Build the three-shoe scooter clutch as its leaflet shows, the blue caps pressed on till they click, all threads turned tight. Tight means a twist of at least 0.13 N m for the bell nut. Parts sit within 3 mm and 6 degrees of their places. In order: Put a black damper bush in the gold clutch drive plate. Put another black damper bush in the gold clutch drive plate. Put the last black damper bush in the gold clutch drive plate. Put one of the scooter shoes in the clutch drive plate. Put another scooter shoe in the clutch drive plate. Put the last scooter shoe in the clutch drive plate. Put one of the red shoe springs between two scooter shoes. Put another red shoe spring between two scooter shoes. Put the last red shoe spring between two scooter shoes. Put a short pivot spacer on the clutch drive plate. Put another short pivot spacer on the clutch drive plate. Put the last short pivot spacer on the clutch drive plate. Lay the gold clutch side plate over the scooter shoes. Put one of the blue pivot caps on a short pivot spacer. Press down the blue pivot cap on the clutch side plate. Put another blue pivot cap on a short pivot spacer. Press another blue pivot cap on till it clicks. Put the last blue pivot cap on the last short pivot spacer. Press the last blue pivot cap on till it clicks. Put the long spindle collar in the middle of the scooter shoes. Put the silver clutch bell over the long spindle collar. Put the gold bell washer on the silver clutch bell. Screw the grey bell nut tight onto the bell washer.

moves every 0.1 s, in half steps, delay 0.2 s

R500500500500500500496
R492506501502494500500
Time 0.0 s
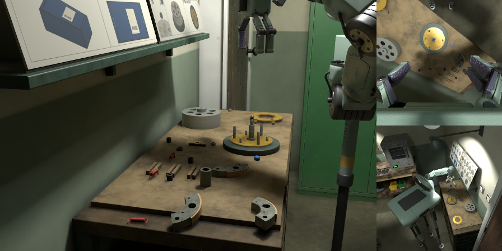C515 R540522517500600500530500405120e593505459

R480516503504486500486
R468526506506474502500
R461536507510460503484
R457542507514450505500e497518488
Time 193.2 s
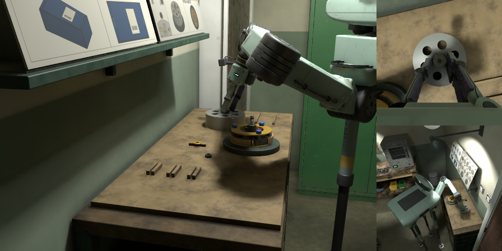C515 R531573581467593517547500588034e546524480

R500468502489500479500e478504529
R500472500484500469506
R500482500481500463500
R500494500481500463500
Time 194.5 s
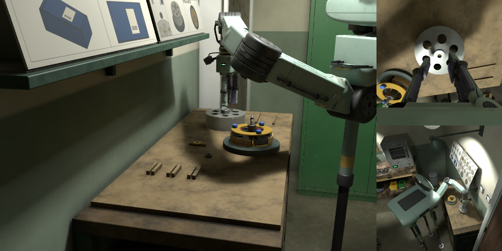C515 R531568581500600500547500588040e539524492

R496506502500488500500
R494514504500478500500
R492524503500478500500
R494528504500482500500
R496526502
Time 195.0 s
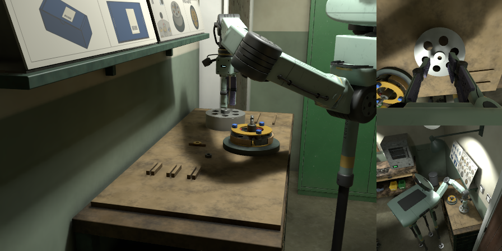C515 R530571581500600500536500593040e539523493

R500518502
hold
hold
R500500500
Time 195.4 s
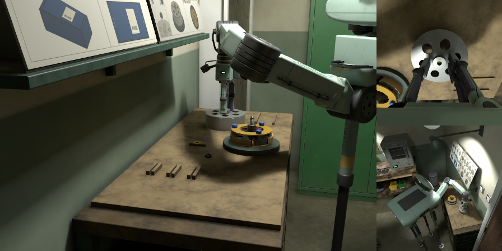C515 R530575581500600500532500595040e538524492

R500502500500500500478
hold
hold
hold
R500500500
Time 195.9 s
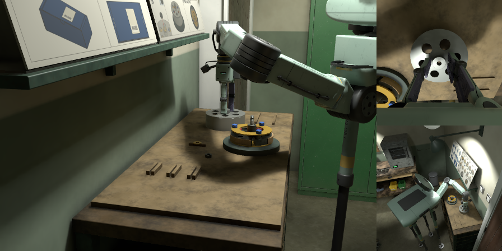C515 R530575582500600500532500595031e538525492

hold
hold
hold
hold
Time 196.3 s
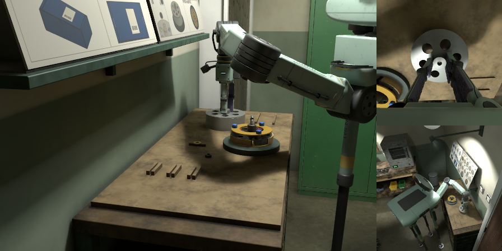C515 R529575581500600500532500595028e538524492

hold
R502480498
R504460494
R514442477
R525430458502502500500e526486466
R537434434500504500500
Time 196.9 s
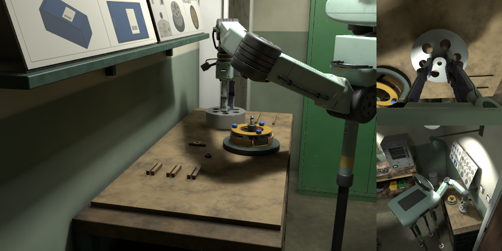C515 R530570580500600499532501595028e540522491

R546442421500506500500
R548448411500506500500
R543448409500506498500
R535446408498506498500
